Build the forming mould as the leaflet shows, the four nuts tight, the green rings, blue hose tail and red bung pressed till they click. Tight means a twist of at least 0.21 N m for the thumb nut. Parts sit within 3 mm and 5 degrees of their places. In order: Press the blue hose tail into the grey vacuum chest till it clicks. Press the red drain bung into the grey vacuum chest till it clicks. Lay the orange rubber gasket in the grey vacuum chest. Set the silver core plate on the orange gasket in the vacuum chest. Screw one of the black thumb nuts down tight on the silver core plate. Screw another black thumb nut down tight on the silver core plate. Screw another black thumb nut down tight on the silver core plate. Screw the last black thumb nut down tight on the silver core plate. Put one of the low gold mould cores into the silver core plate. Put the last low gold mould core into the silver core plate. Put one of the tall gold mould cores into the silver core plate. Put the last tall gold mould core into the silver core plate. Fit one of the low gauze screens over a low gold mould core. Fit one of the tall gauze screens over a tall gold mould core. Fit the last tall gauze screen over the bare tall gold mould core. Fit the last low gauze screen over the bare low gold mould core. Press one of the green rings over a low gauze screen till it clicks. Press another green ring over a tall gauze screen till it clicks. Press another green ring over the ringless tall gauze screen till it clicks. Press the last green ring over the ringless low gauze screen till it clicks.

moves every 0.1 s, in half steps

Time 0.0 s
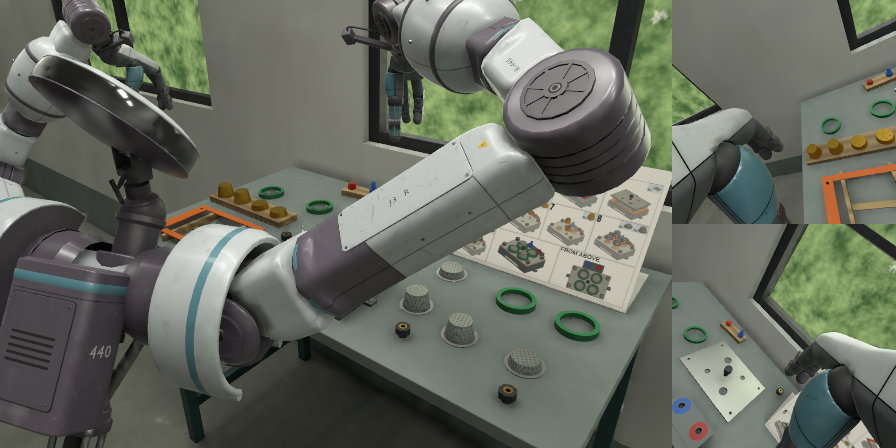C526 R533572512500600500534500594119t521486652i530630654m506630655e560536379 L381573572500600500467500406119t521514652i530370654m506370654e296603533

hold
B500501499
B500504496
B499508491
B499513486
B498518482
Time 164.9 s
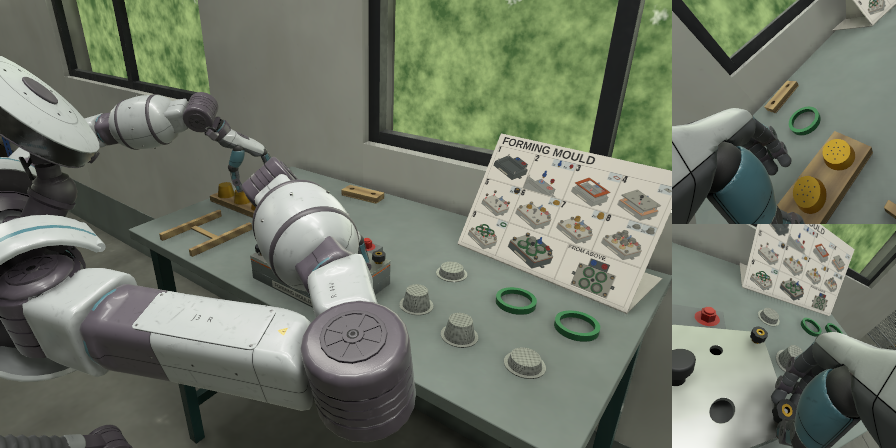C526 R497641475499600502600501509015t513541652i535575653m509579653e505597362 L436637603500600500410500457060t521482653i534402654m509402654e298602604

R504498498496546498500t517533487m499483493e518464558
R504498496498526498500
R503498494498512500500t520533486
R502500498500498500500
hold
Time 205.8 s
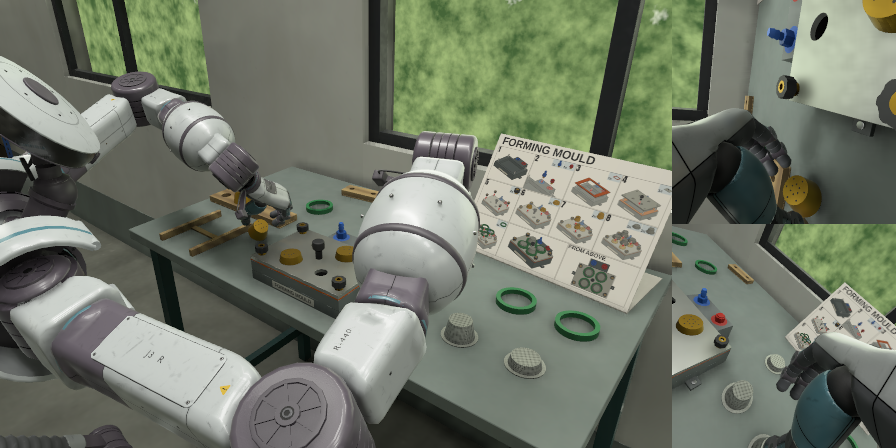C526 R544618458500600500537500593058t521519653i534597655m509597655e490597335 L447642554461575553412488453057t521481653i533403654m509403655e368572595

L500502500
L501512506
L500526514
L494536521
L488536523
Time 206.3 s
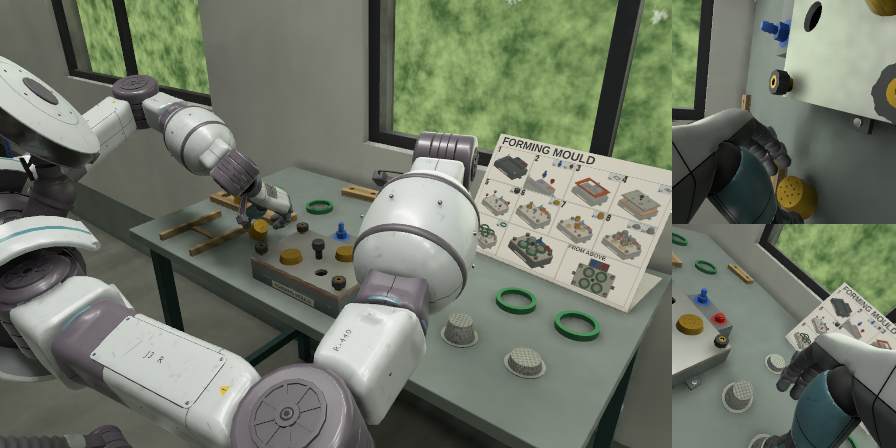C526 R544618457500600500537500593058t521519653i534597655m509597655e490598335 L447646557461575554412488453057t521481653i533403654m509403655e367575596

L488530519
L489522513
L493512509
hold
hold
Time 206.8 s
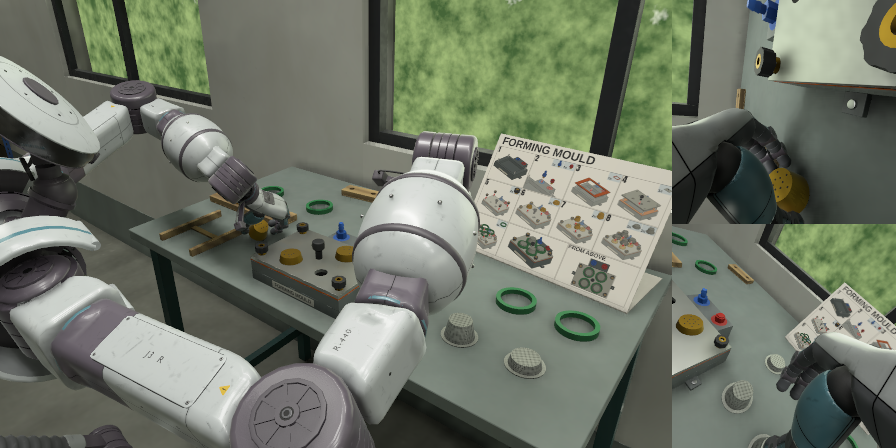C526 R544618457500600500537500593058t521519653i534597655m509597655e490598335 L445651560462575554412488454057t521481653i533403654m509403655e363578598

Lt500498500m500501500
Lt500495500i500504500m500504500
Lt500491500i500507500m500508500
Lt500489500i500510500m500510500
Lt500489500i500511500m500511500
Lt500501500i500504501m500501500
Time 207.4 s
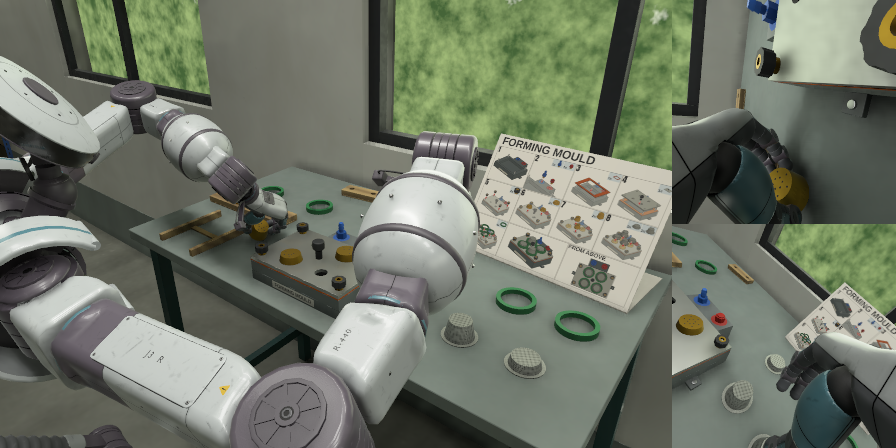C526 R544618457500600500537500593058t521519653i534597655m509597655e490597335 L445651560462575554412488454041t521473654i534412655m509411655e364578598

L500502500t501491498i499502499m500504498
Lt502480495i499506498m499508496
Lt503474493i499509497m499511496
Li499510498
Lt503474493i499512497m500514496
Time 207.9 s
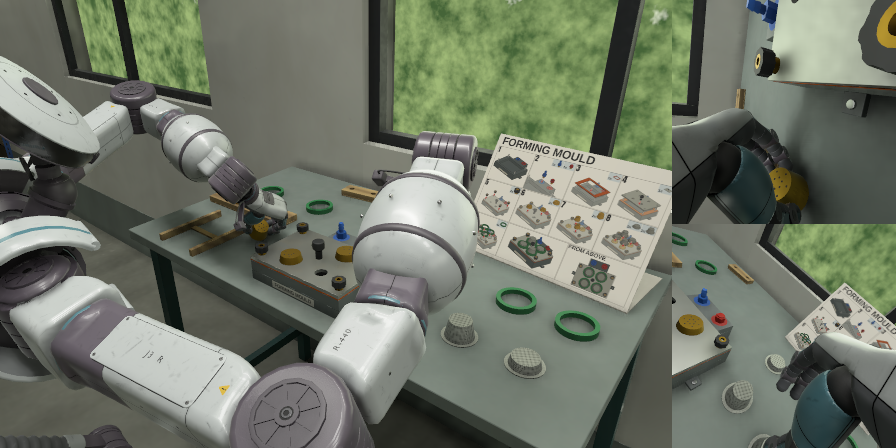C526 R544618457500600500537500593058t521519653i534597655m509597655e490597335 L445651560462575554412488454038t521471653i534412654m508412654e364578598

Lt502475494
hold
hold
L500484500e496486498
L502466500e494476497
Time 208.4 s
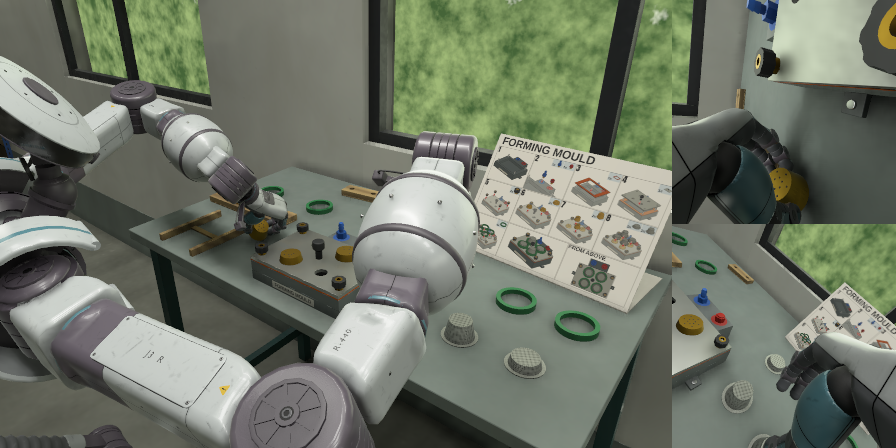C526 R544618457500600500537500593058t521519653i534597655m509597655e490597335 L445651560461575554412488454038t521471653i534413654m509412655e363577598

L506440495498502496500e484470498
L513424487491504493500e479466496
L527422471485504488500
L544428459480506484500
L555444450476508483500
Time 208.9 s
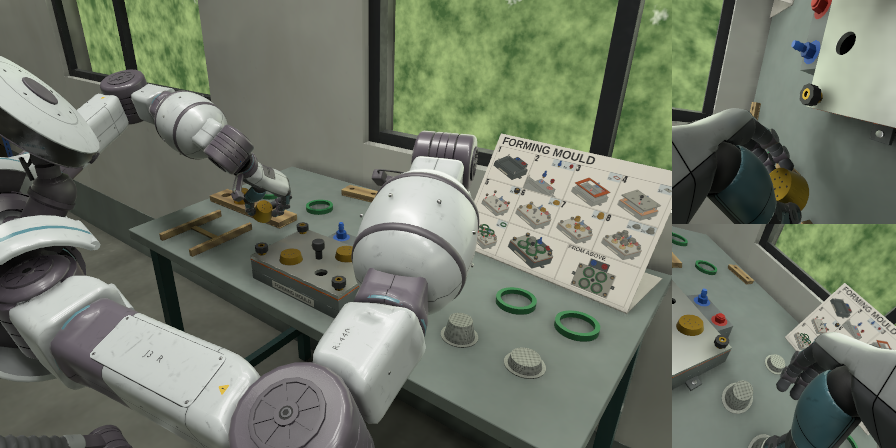C526 R543618457500600500537500593058t521519653i534597655m509597655e490597335 L451634554469583547410491458038t521471653i534413654m509412655e361571597

L560454445474508481500e513498494
L562464441470508479500e512506499
L564470439467510477500e512516501
L564478441465510478500e512524503
L564486441466510480500
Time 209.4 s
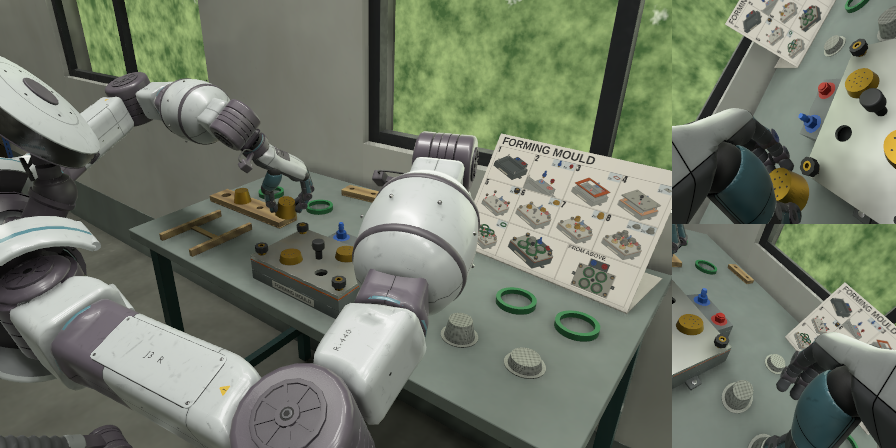C526 R544618457500600500537500593058t521519653i534597655m509597655e490598335 L467626538488596525406497467038t521471653i534413654m509412655e364573597

L566494440470508483500
L564502441474508485500
L557512448479506488500e537530492
L544520459483504492500e530530495
L527522475489502493500e518524498
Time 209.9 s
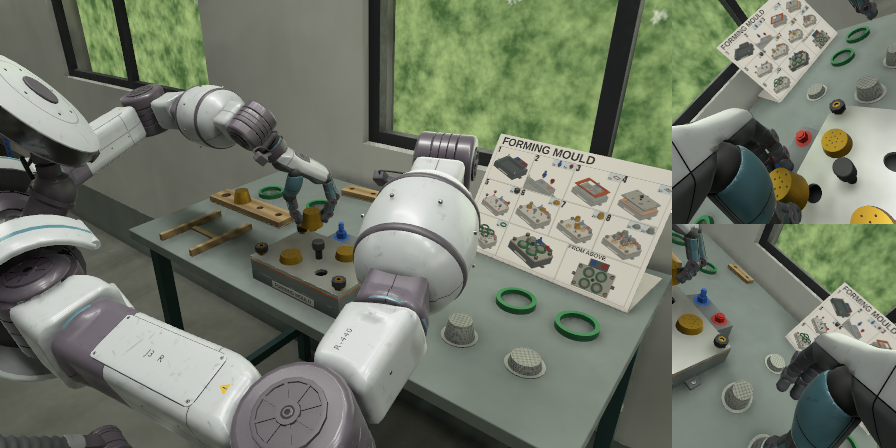C526 R544618457500600500537500593058t521519653i534597655m509597655e490597335 L483627524499600505404501473038t521471653i534413654m509412655e373580595

L513524487493502495500e504524504
L506512495e500512502
L500506498498500498500e498506502
hold
L500500500
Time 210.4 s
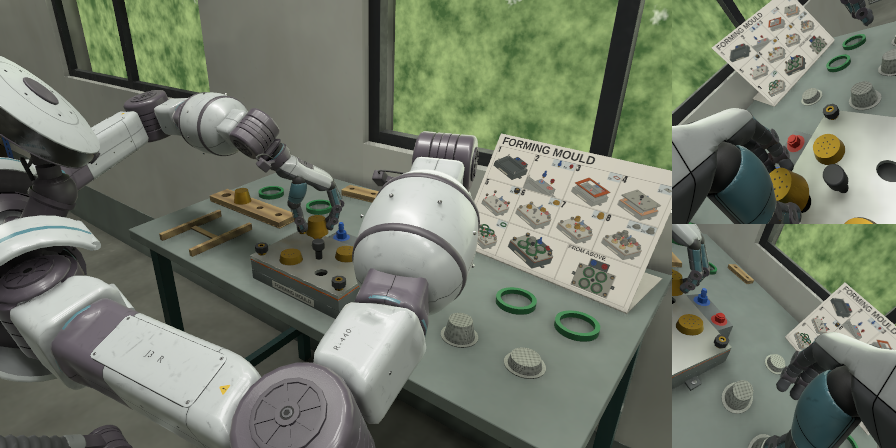C526 R544618457500600500537500593058t521519653i534597655m509597655e490598335 L485631522502600502404502474038t521471653i534413654m509412655e374584596

hold
L500502500
L498506498
L498510498
L500510500
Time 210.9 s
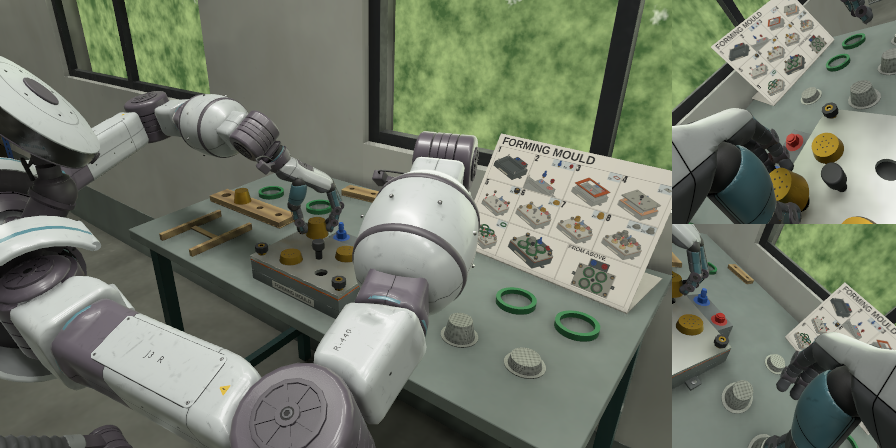C526 R544618457500600500537500593058t521519653i534597655m509597655e490598335 L485632522502600502404502474038t521471653i534413654m509412655e374584596

L500508500
L498508498
L498508498
L498508500
L500506500
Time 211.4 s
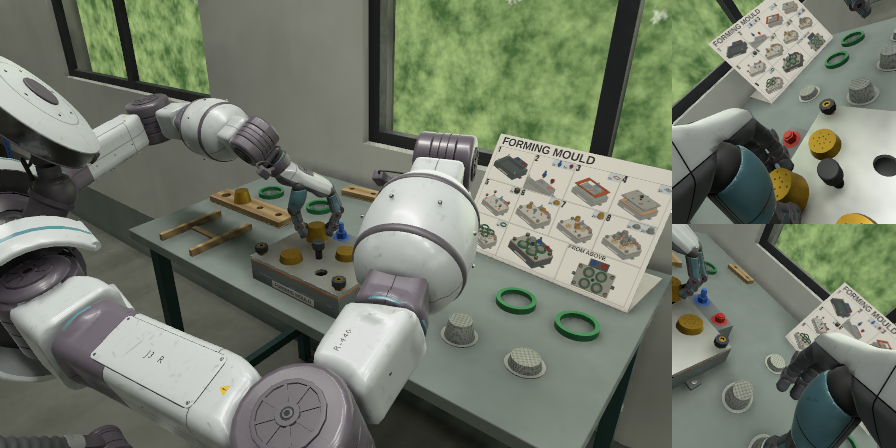C526 R544618457500600500537500593058t521519653i534597655m509597655e490598335 L484635522502600502404502474038t521471653i534413654m509412655e374586596

L500506500
L500508500
L500510500
L500510500
L500510500
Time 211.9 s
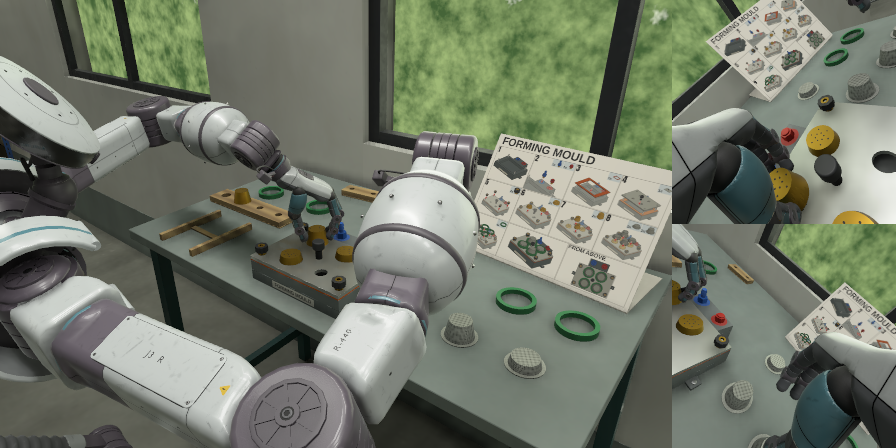C526 R544618457500600500537500593058t521519653i534597655m509597655e490598335 L485637522502600502404502474038t521471653i534413654m509412655e374588596

L500512500
L500512500
hold
L500498500
hold
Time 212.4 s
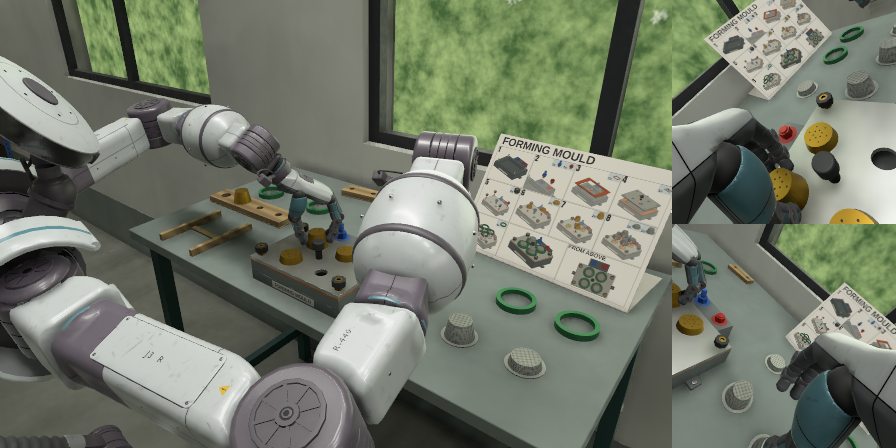C526 R544618457500600500537500593058t521519653i534597655m509597655e490598335 L485639522502600502404502474038t521471653i534413654m509412655e374589596

hold
hold
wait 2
R517506488t500499500i500502500m500501500 L500500500t502482496i498508499m500510497
R535512474t500497500i500503500m500503500 Lt500495499i499502499m500503499
R561524453i500503500 Lt500501500i500499500m500499500
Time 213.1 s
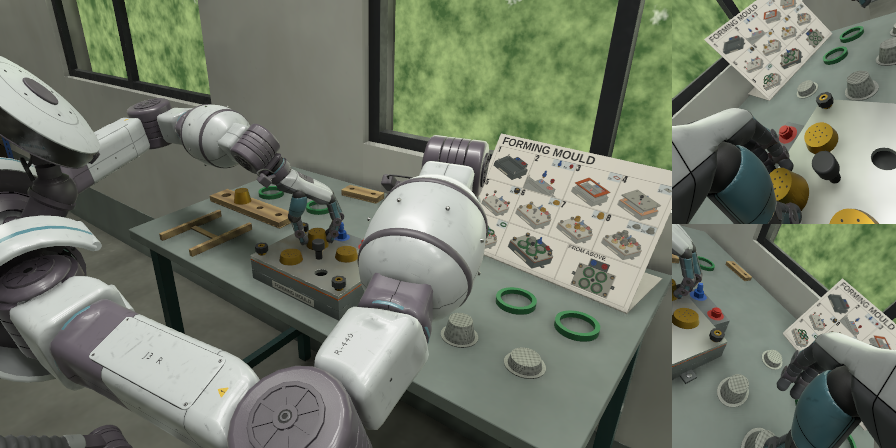C526 R548620454500600500536500593062t521517653i534599655m509599655e490598334 L485639522502600502404502474040t521472653i534412654m509411655e374589596

R580532441
R593540431 Lm500499500
R597544429 L500498500t500501500i500499500m500499500
R595548429e502504498 L500480500t500503500i500497500m500497500
R591552434 L500458500t500504500i500495500m500496500
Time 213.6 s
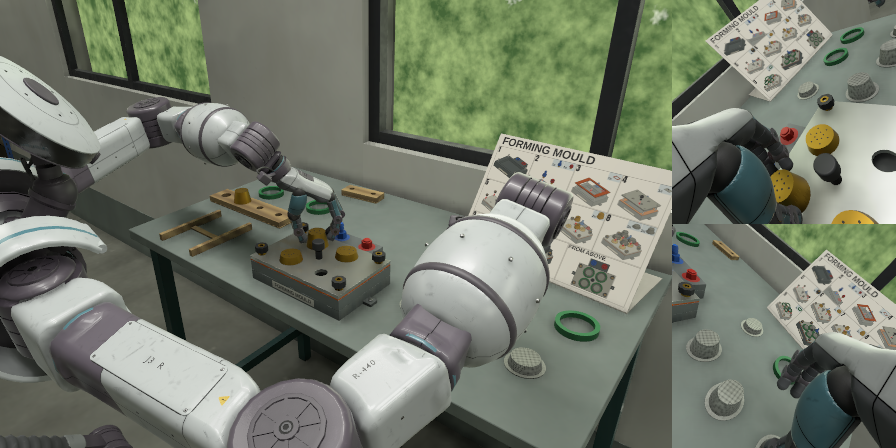C526 R572631437499600501536500593064t521516653i534600655m509600655e489601333 L485636522502600502404503474046t521475653i534409654m509408655e374588596

R578552443 L496440502i500497500m500498500
R559554455 L491436511
R537546472 L476446537t500504500i499497500m500497499e457474513
R519536486 L459464565t500504500i499496500m500496499e426486526
R506518497 L440478591e401500533
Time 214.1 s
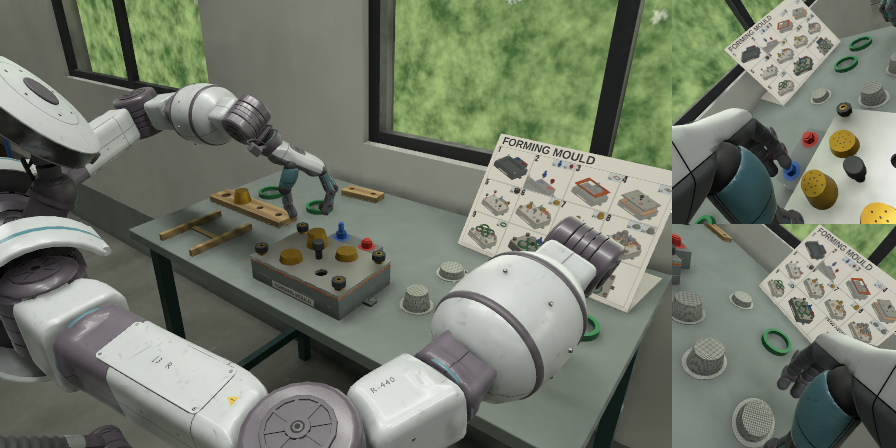C526 R584642428500600501536500593064t521516653i534600655m509600655e490603334 L479624531502600502404502474056t521480653i534404654m509404654e366582598

L431486604m500498500e385516537
L427494609e379518531
L427498609500500502500
L427502609
L429504608e382524511
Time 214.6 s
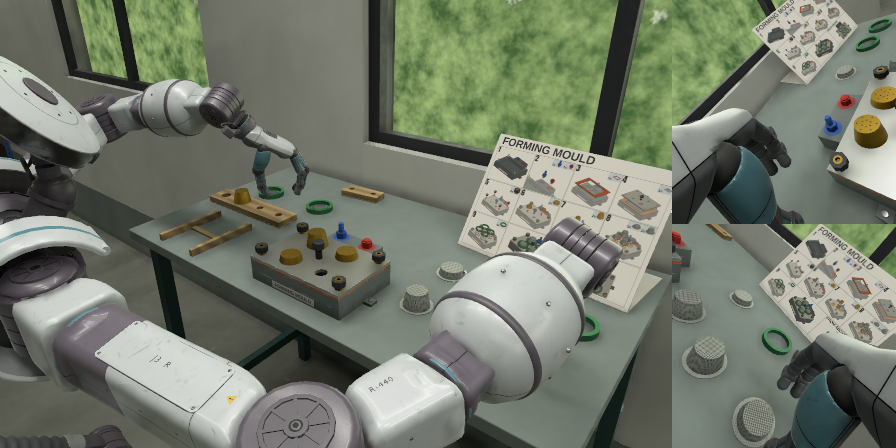C526 R583642428500600500537500593064t521516653i534600655m509600655e490603334 L460623558502600502404502474057t521481653i533403654m509403654e336587606

L430506610e386522505
L428508611e389522500
L427510609498500502500e395524495
L429512608e400526491
L429514608e406520486
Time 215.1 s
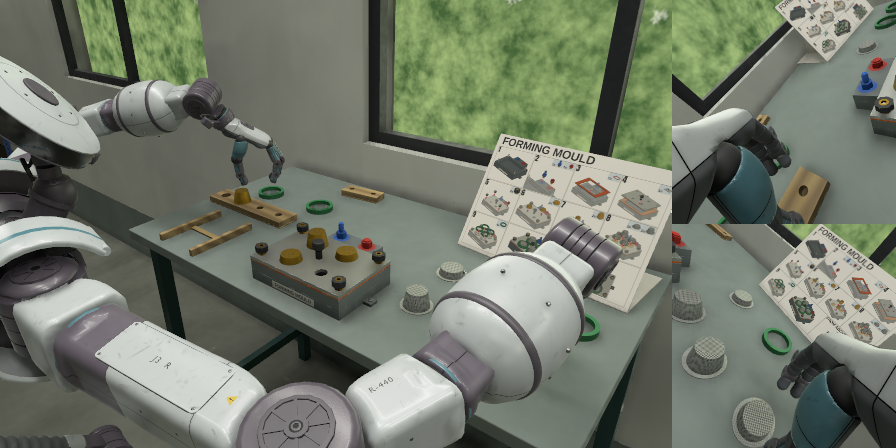C526 R583642428500600500537500593064t521516653i534600655m509600655e490603334 L442625586501600500403501474057t521481653i533403654m509403654e307594605

L427518609
L429520608
L431526602
L442528591
L450528576
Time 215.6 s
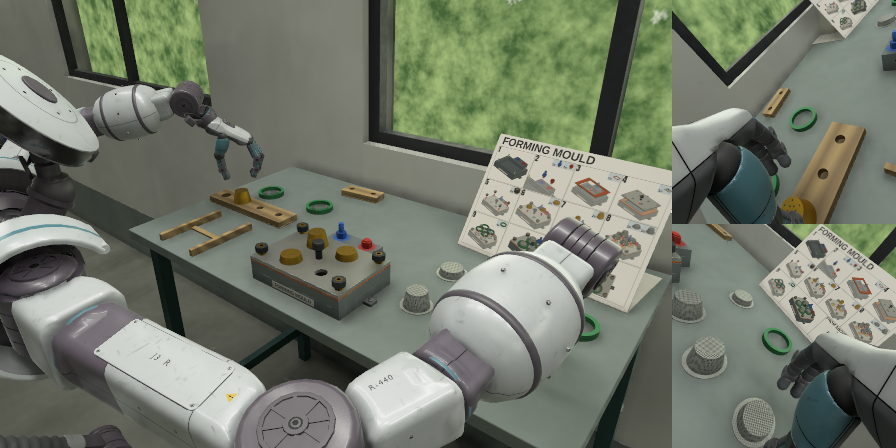C526 R583642428500600500537500593064t521516653i534600655m509600655e490602334 L425631611501600500403501474057t521481653i533403654m509403654e288599601

L467528550
L481526528
L493518511
hold
hold
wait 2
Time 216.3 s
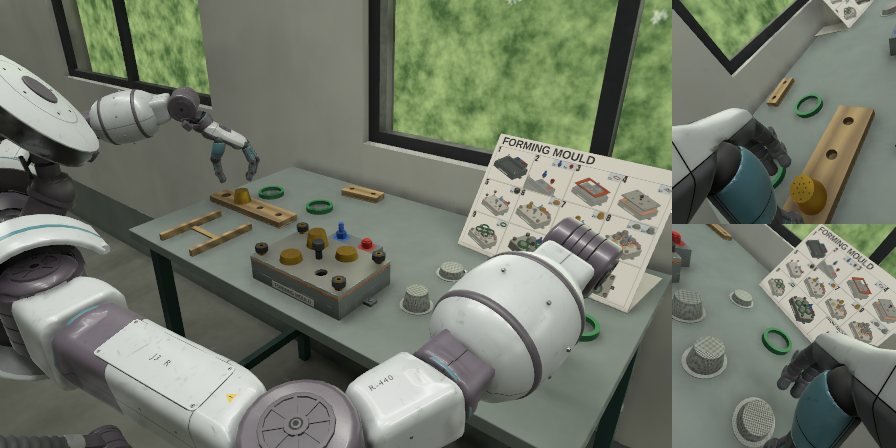C526 R583642428500600500537500593064t521516653i534600655m509600655e490602334 L421635617500600500403500474057t521481653i533403654m509403654e283601599

L506514497
L513530493500498502500
L515540490e511500505
L515538490
L509536493
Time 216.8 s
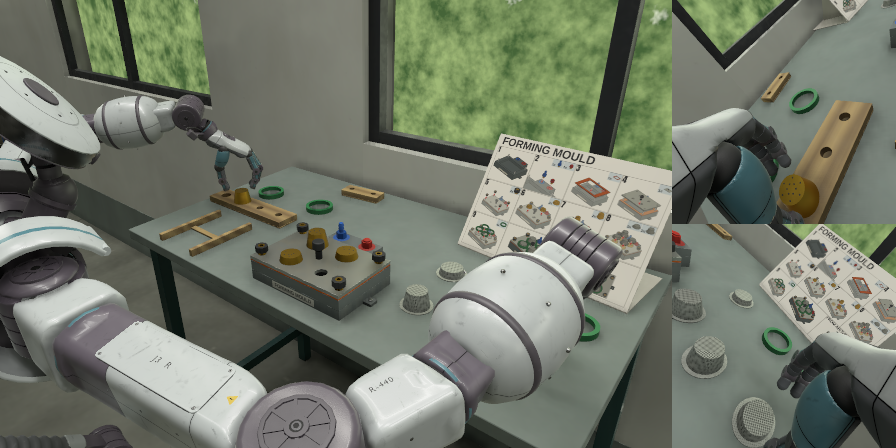C526 R583643428500600500537500593064t521516653i534600655m509600655e490603334 L424642615499600500404499473057t521481653i533403654m509403654e285602600

L504534496
L498532498
L500526500
L502514500
hold
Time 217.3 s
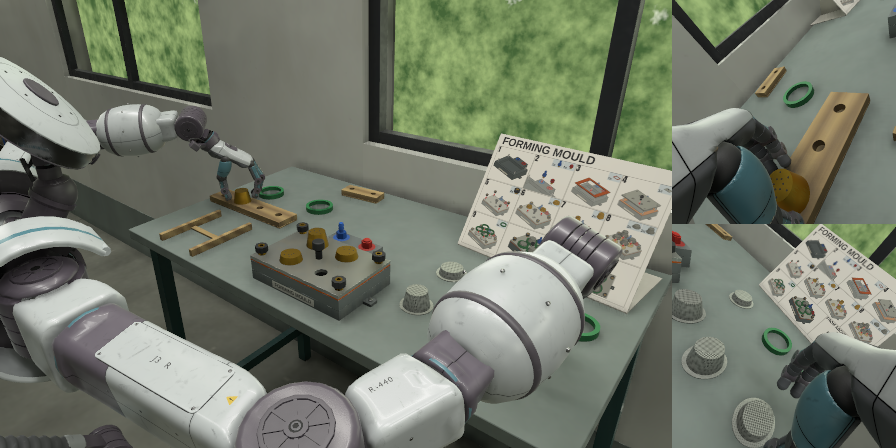C526 R583642428500600500537500593064t521516653i534600655m509600655e490603334 L424649615500600500404500473057t521481653i533403654m509403654e285603600

hold
Lt500496500i500503500m500503500
Lt500492500i500506500m500506500
Lt500490500i500509500m500509500
Lt500489500i500511500m500511500
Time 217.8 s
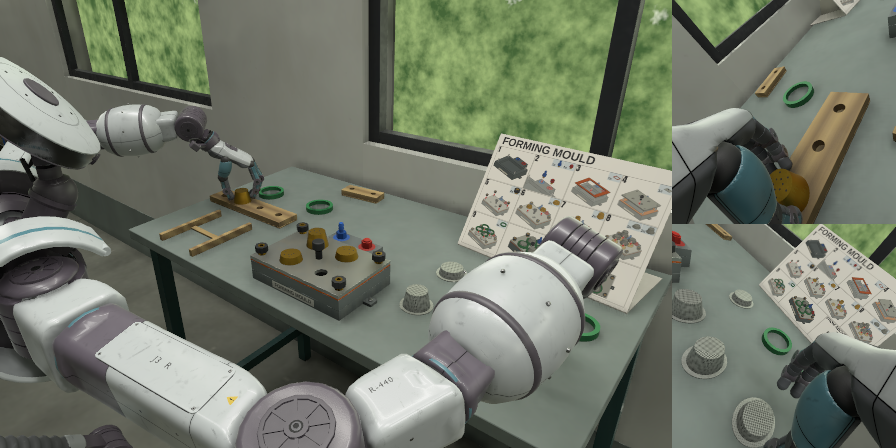C526 R583642428500600500537500593064t521516653i534600655m509600655e490603334 L424649615500600500404500473042t521473653i533410654m509410654e285603600

Lt500494500i500511500m500511500
Lt501497499i500501500m500501500
Lt502486497i499504499m500504498
L498502500t503474493i499508497m500508496
Lt503472492i498511497m500511496
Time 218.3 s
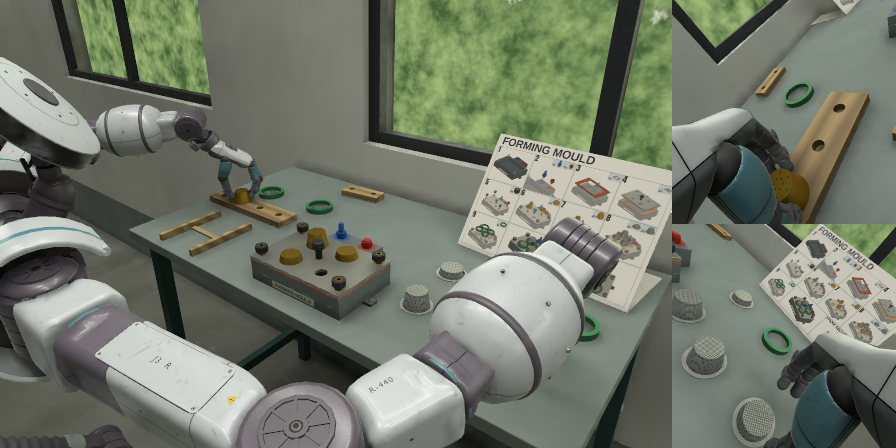C526 R583642428500600500537500593064t521516653i534600655m509600655e490603334 L424649615500600500404500473038t522471653i534413654m509412654e285603600

Lt502471492i498514497m499514496
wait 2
Lm500514495
L500496502
L500490500
L502480500
L502470500
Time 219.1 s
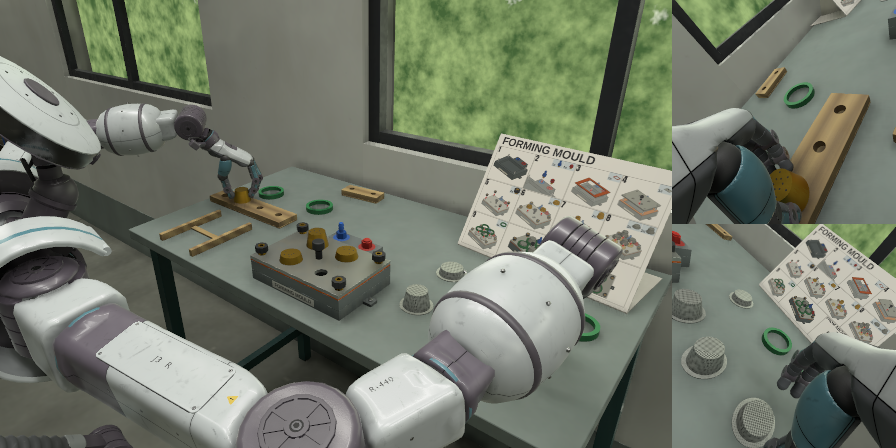C526 R583642429500600500537500593064t521516653i534600655m509600655e490603334 L424648615500600500404500473038t521471653i534413655m509413654e285603600

L500458500
L500446500
L505438489
L513438474e519478506
L527442449e529476509
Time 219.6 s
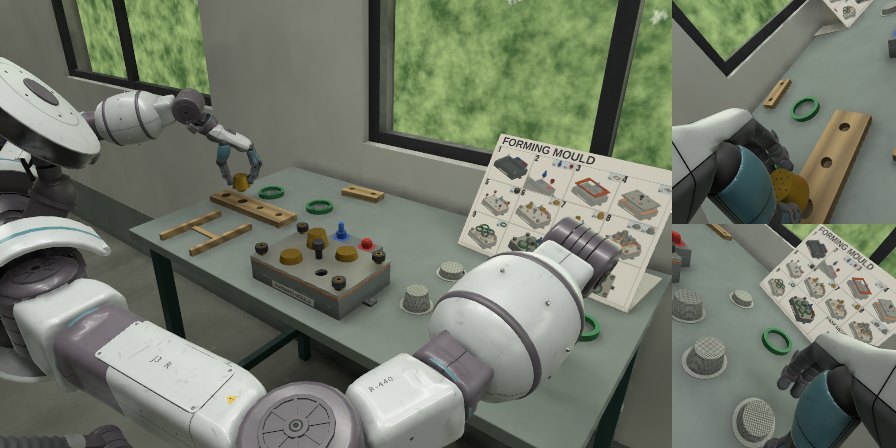C526 R583642428500600500537500593064t521516653i534600655m509600655e490603334 L425635613500600500404500473038t521471653i534413655m509413654e287600600

L541444419e546476513
L553452396e560480516
L558456389500498500500e566474517
L558462387e576472516
L558466385e584470513
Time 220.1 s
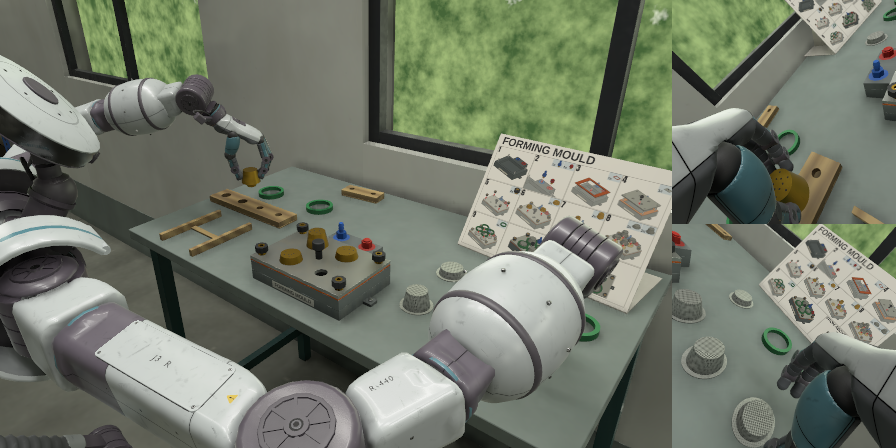C526 R583642428500600500537500593064t521516653i534600655m509600655e490603334 L438623588500600501404500472037t521471653i534413655m509413654e302594604

L560468383498500500500e594466510
L562470383e599466507
L562472383498498500500e605464503
L559478381e610462496
L560480383500498500500e616460489
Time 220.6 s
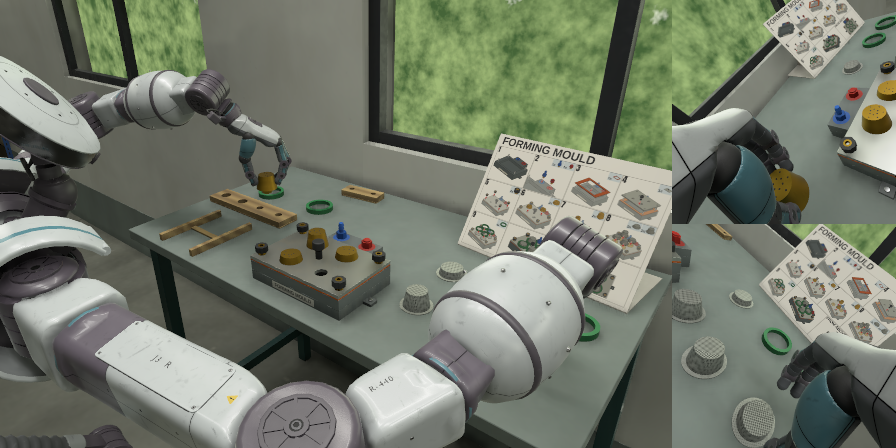C526 R583642428500600500537500593064t521516653i534600655m509600655e490603334 L453616558499600500404499471037t521471653i534413655m509413654e328585606

L560482383e617460483
L559484381500498498500e620460475
L559492381e621466469
L559494381500498500500e623468462
L559498381e624470454
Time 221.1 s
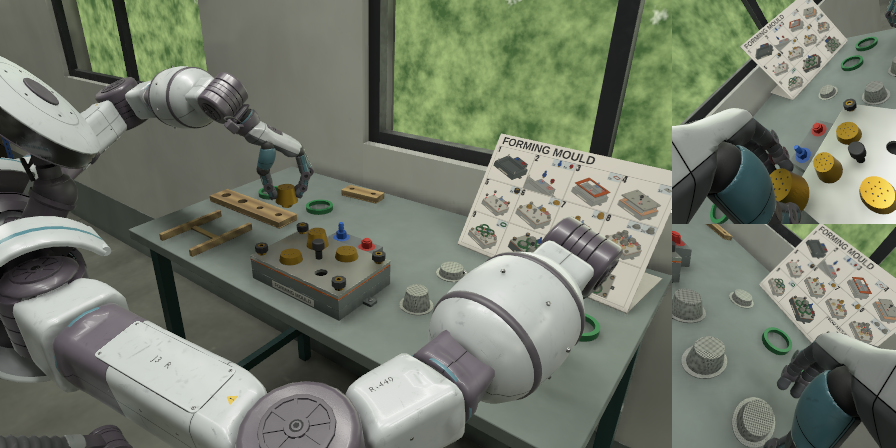C526 R583642428500600500537500593064t521516653i534600655m509600655e490603334 L469614528500600500405500469037t521471653i534413655m509413654e359575599

L559506381e621476448
L560516383e616480443
L556528387498498498500e612488437
L551544396e604502438
L541556417e583516451
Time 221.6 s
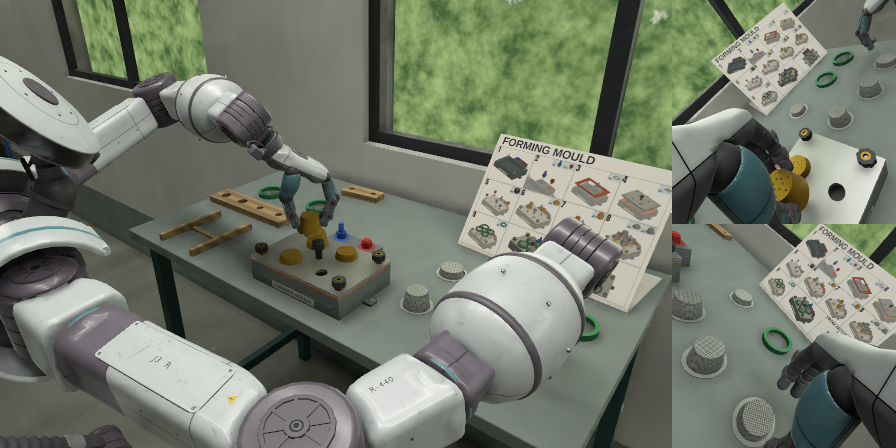C526 R583642428500600500537500593064t521516653i534600655m509600655e490603334 L483620499499600500405500468037t521471653i534413655m509413654e388572584

L528562443e559522465
L515558468500500500500
L507544487
L502528496
hold
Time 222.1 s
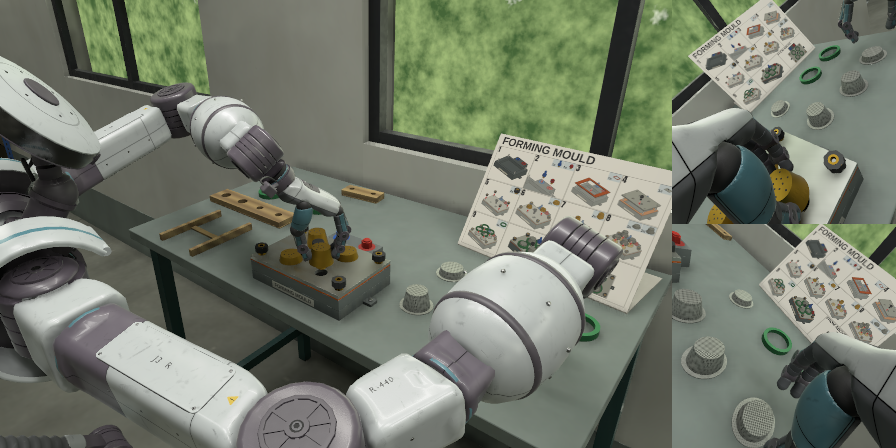C526 R583642428500600500537500593064t521516653i534600655m509600655e490603334 L488633491499600500405500468037t521471653i534413655m509413654e398577579

hold
hold
hold
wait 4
L498498500
L496502500502498498500
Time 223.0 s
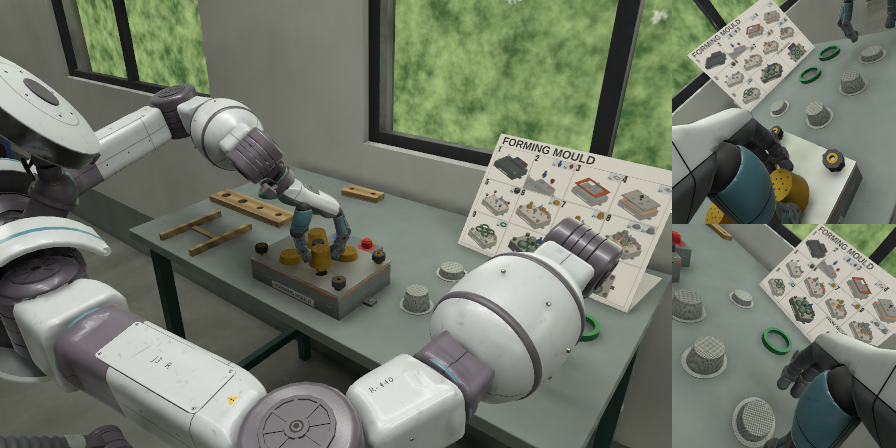C526 R583642428500600500537500593064t521516653i534600655m509600655e490603334 L488633491500600500405500468037t521471653i534413655m509413654e398577580

L496504498
L496506498502500498500
L498506498
L498506498
L500506500
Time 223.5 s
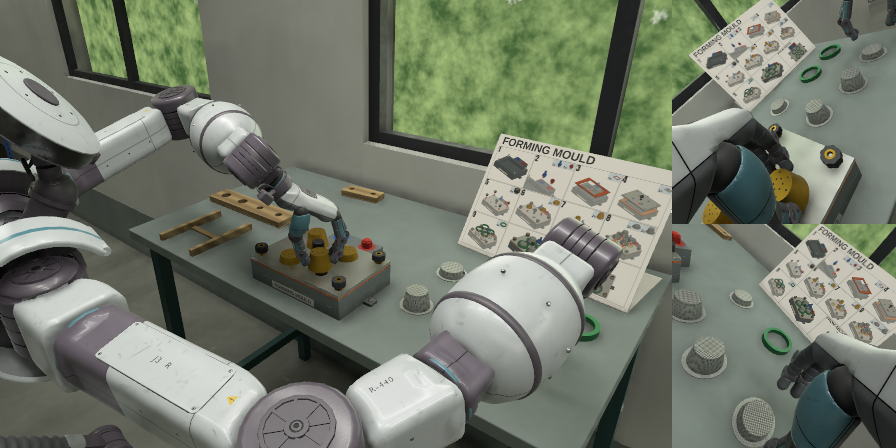C526 R583642428500600500537500593064t521516653i534600655m509600655e490603334 L487635490501600501406501467037t521471653i534413655m509413654e398578580

L500506500
L500506500
L500508500
L500508500
L500510500
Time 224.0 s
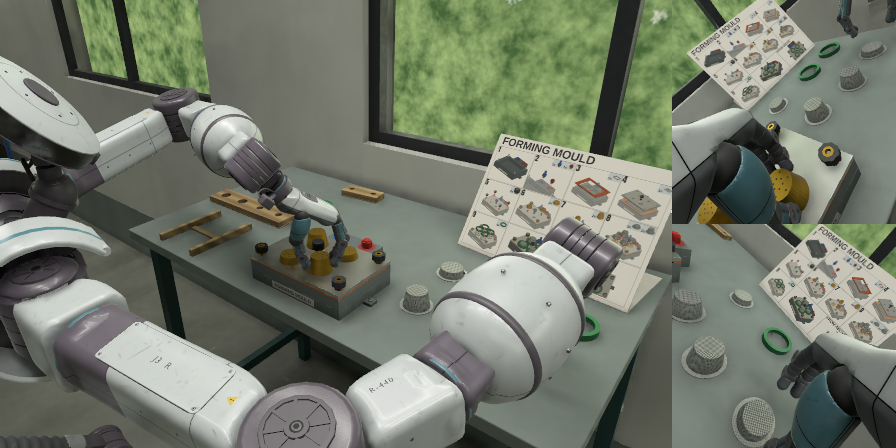C526 R583642428500600500537500593064t521516653i534600655m509600655e490603334 L487637490501600501406502467037t521471653i534413655m509413654e398579580

L498508500
L498508500
L500506500
hold
hold
hold
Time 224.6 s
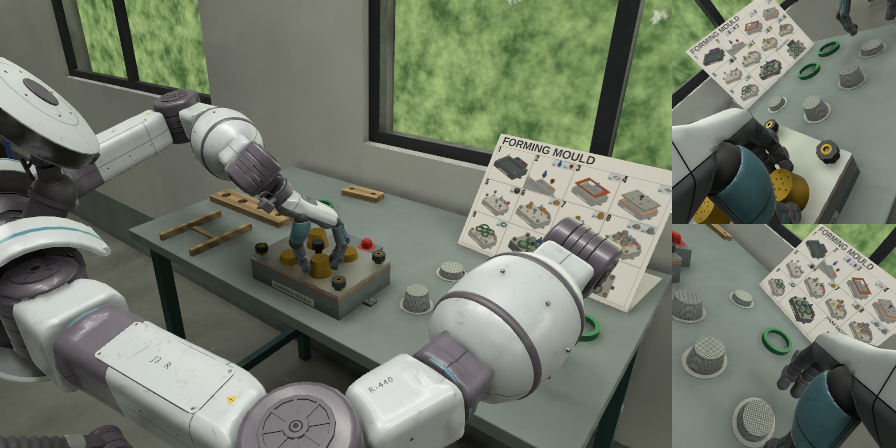C526 R583642428500600500537500593064t521516653i534600655m509600655e490603334 L487639490501600501406502467037t521471653i534413655m509413654e399581580

R494516505 L500504500t501486497i499507498m500507498
R489530511 Lt500499500i500500501m500501500
R485540514 Lt500501500i500499500m500499500
R487538513
R491538507 Lt500501500i500499500m500499500
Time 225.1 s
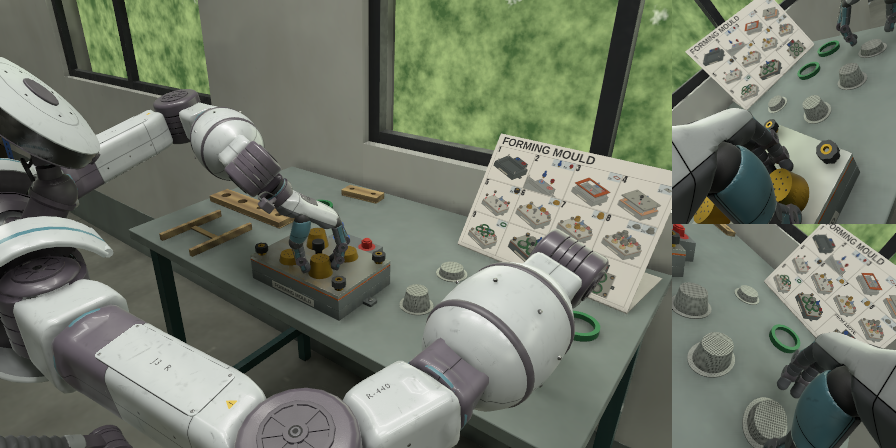C526 R581649431500600500537500593064t521516653i534600655m509600655e489604333 L487639490501600501406502467041t521473653i534411655m509411655e399581580

R496536502 L500498500i500499500m500499500
R500530500 L500480500t500504500i500495500m500495500e496482498
R500524500e500496500 L500458500t500505500m500494500e492470497
R498514500 L500436500t500504500m500497500e492466497
L498428500500500498500t500501500e488460497
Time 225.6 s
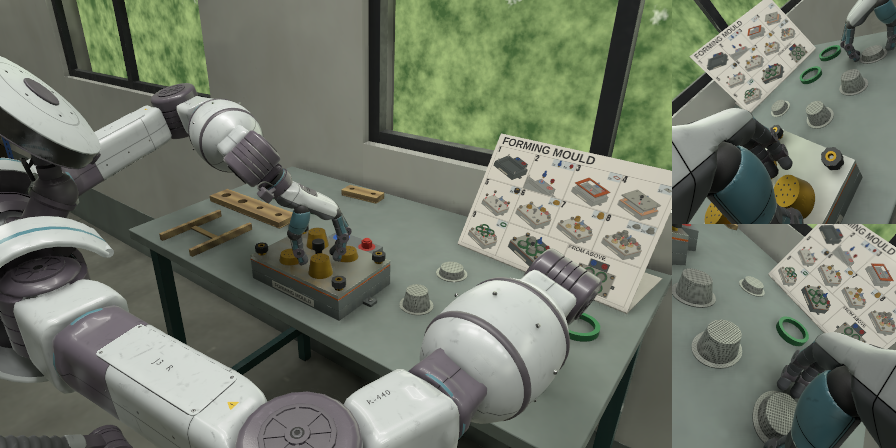C526 R580656431500600500537500593064t521516653i534600655m509600655e489605333 L487632490501600501406502467051t521478653i534406655m509405655e398576579

L500438500m500501500e490466497
L500458500i500501500m500501500
L502480500
L500492500
hold
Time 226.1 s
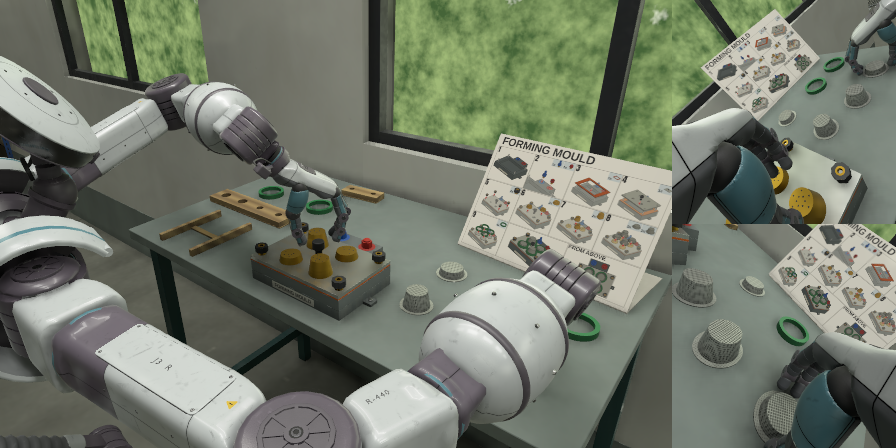C526 R580656431500600500537500593064t521516653i534600655m509600655e489605332 L487622490502600501406502467050t521478653i534407655m509406655e396571579

Rt500503500i500498500m500498500
Rt500506500i500495500m500495500
Rt500509500i500491500m500491500
Rt500511500i500490500m500490500
Rt500510500i500489500m500489500
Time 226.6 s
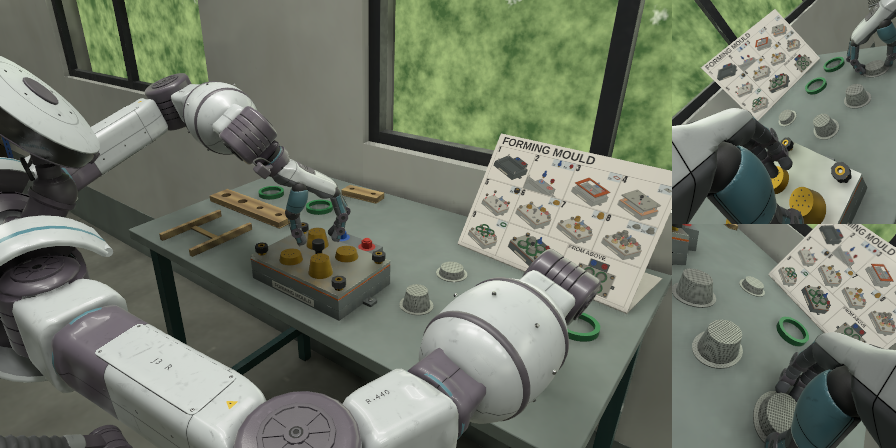C526 R580656431500600500537500593049t521523653i534591655m509593655e489605332 L487622490502600501406502467050t521478653i534407655m509406655e396571579

Rt500501500i500498500m500499500
Rt501507499i499497499m500497498
Rt501515497i499495498m500495497
Rt501517497i499493498m500493497
Rt501518497i499491499m499490498
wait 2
Ri499491498m500491498
R500498500 L498500504t500501500i500498500m500499500
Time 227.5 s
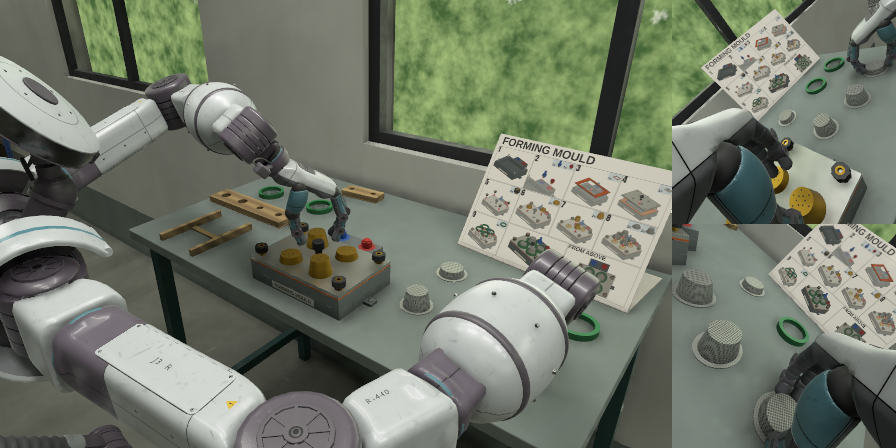C526 R580656431500600500537500593047t521524653i534590655m508591655e489605332 L487622490502600501406502467050t521478653i534407655m509406655e396571579

R500480500 L486496518t500505500i500495500m500495500
R498458504 L468492538t500507500i500493500m500493500
R482438518500498500500 L444486562e429502548
R460430539 L427482585e402504561
R436432561500496500500 L416478598500500502500e383508567
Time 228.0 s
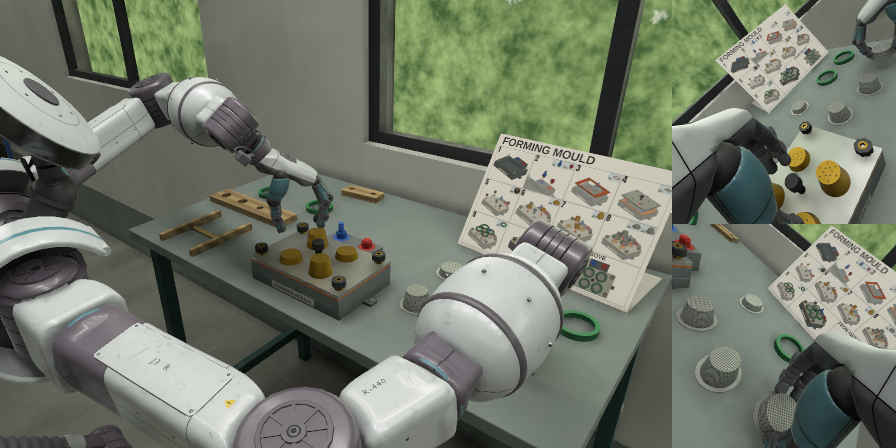C526 R575644436500600501536499593047t521524653i534590655m508591655e489603333 L475619504502600501406503467064t521484653i534400655m509400655e383572588

R420442579500496500500 L411478602e372510562
R413456586498494500500 L411484604e361512557
R411462588500494500500 L413484602e359518550
R409468590500492502500 L413484602e356524542
R408474593500492502500 L411488602e353528532
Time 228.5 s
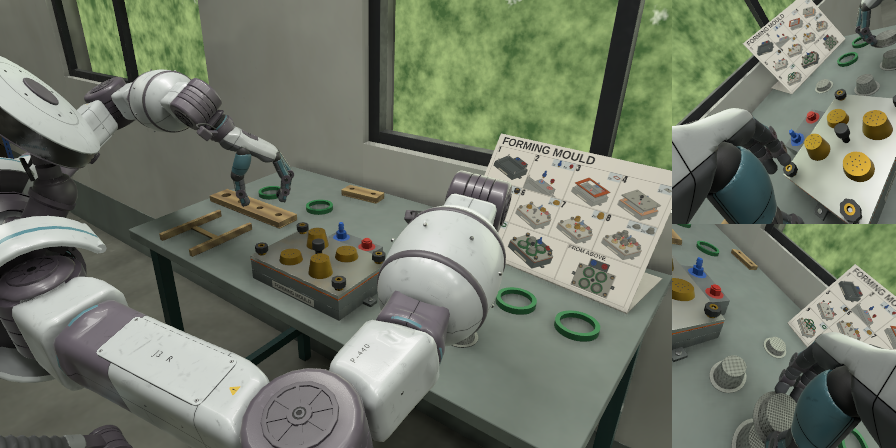C526 R553633458500600500530500595047t521524653i534590655m508591655e491601336 L452615530502600501405502468064t521484653i534400655m509399655e347576602

R408476593500492502500 L411490604498500502500e350532523
R406480593500492502500 L413496602e354536512
R408482593500492500500 L421502591e369532502
R406486593500492500500 L434512576
R408490593502492502500 L455518551500500502500
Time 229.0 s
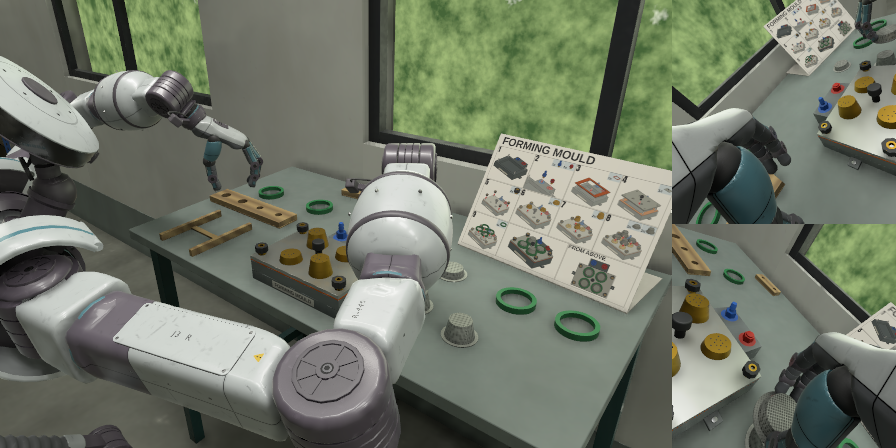C526 R528628482501600500524500597047t521524653i534590655m508591655e498597347 L432615553501600500405501468064t521484653i534400655m509399655e312585605

R408494593502494502500 L475522531
R411500590500494502500e532486567 L491516513
R417504584500494500500e528480567
R427508572
R440512559502498500500
